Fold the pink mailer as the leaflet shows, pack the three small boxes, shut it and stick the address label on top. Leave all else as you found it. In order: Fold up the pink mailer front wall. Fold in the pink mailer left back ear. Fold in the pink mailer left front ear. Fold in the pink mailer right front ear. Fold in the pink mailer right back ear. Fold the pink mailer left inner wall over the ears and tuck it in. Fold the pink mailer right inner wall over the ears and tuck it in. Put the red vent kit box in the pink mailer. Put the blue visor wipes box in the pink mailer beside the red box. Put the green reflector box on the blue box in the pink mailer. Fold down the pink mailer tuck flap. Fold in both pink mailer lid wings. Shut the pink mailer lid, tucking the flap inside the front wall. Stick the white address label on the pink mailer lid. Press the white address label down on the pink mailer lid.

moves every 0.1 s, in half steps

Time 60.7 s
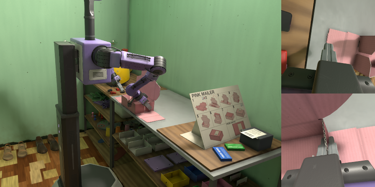C517 R521654660560572533547501412006e525561587 L466648747557581485542456421000e364558756

hold
hold
hold
R504510498507500495500 L500520500498500500500
R504510498512502497500 L502540500496500498500
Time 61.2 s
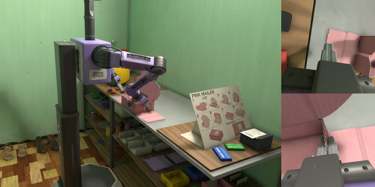C517 R521654660560572534547501412006e525562587 L466649747557581486542456421000e364558756

R505510495516502498500 L502554498496502498500
R505510495516502498500 L505550495496502498500
R506508497512502497500 L510536481
R504508498 L517514470498500498500
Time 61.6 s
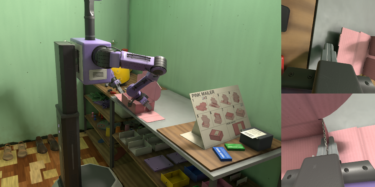C517 R522654660558572538547509412006e526561584 L467657746558580483541453422000e373557759

L518484462
L520458463
L520438465
R504508502 L521430459
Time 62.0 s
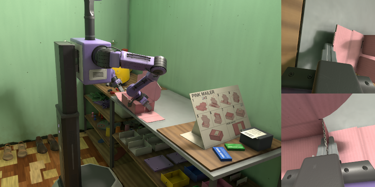C517 R521654659558572537547508412006e526561584 L469652741558579483541453422000e372557759

L525428455
L526432451
R504508504505500491500 L528436448
R504508504501500490500 L530442444
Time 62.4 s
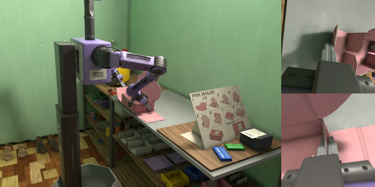C517 R521654659558573537547508412006e526561584 L474640733558579483541453422000e369557758

R504508504499500488500 L533452440
R504508504499500488500 L537462433500500500512
R504508504496500486500 L538476429
R504508504e496520515 L540488427500500500535e579488521
